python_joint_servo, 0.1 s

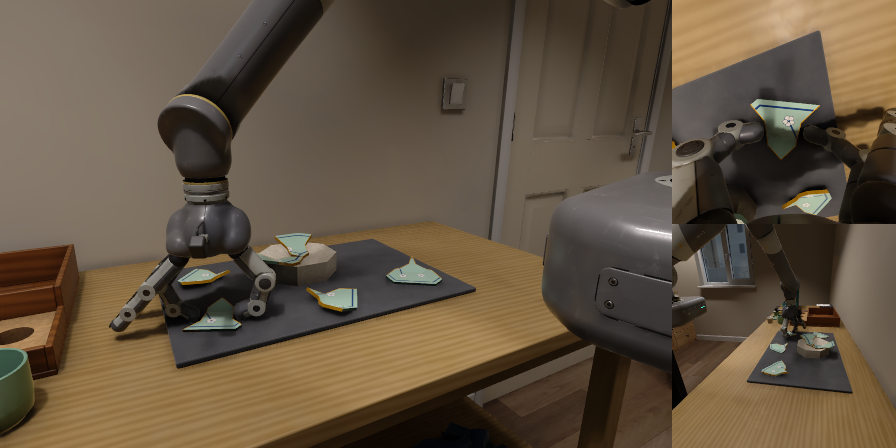R joints 3 51 32 100 -52 47 -17, 586 195 14, 0 0 -100, 59 81 0, 49, tips 0 -37 159, 30 125 157, 0 35 161, -30 124 157. Torso joints 748. Base. Camera 58 429 299, 72 -64 -25, -67 -75 0
arm.servo_j([0.060, 0.896, 0.551, 1.737, -0.900, 0.826, -0.296])
arm.gripper.move(0.049)
arm.move_thumb(0.000, -0.037, 0.159)
arm.move_index(0.030, 0.125, 0.157)
arm.move_middle(0.000, 0.035, 0.161)
arm.move_ring(-0.030, 0.124, 0.157)
torso.move(0.748)
base.move(0.000, 0.000, 0.000)

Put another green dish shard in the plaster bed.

arm.servo_j([0.060, 0.899, 0.550, 1.738, -0.903, 0.823, -0.292])
arm.move_thumb(0.000, -0.038, 0.159)
arm.move_index(0.030, 0.124, 0.157)
arm.move_ring(-0.030, 0.124, 0.158)
